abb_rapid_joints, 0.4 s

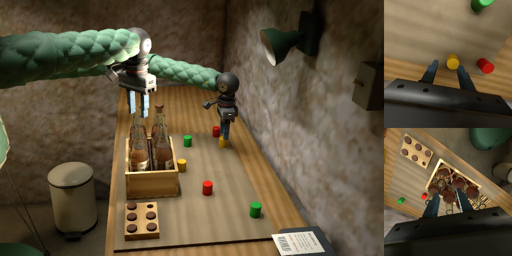R joints -36 129 50 115 120 -83 10, 658 -286 292, 0 0 -100, -66 75 0, 41. L joints 94 5 -95 49 -84 88 -141, 1011 -64 79, 0 0 -100, 7 100 0, 47. Torso joints 522. Camera 582 -1369 756, 20 88 -43, 98 -21 3
T_ROB_R: MoveAbsJ [-36.2,128.8,50.2,115.0,119.9,-82.8,9.5], vmax, fine, tool0;
T_ROB_R: g_MoveTo 41.5;
T_ROB_L: MoveAbsJ [93.9,5.3,-95.3,48.8,-84.2,88.2,-140.7], vmax, fine, tool0;
T_ROB_L: g_MoveTo 47.1;
Set_torso [521.5];

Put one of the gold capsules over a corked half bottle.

T_ROB_R: MoveAbsJ [-34.4,118.2,45.5,121.1,113.1,-84.4,7.5], vmax, fine, tool0;
T_ROB_L: MoveAbsJ [93.8,5.2,-95.3,48.6,-84.2,88.2,-140.8], vmax, fine, tool0;
